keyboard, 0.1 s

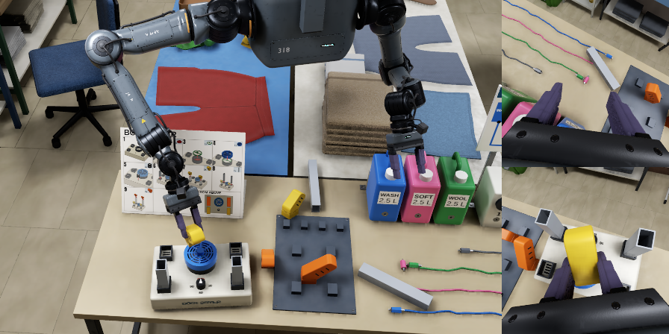R -167 1312 1096, 28 80 -53, -88 0 -47, 37. L 476 1227 1253, 18 79 -59, -96 0 -28, 70. Base. Camera 2383, 0 69 72, 100 0 0

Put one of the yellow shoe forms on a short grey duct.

R> a8 r6 s10 e4 x36
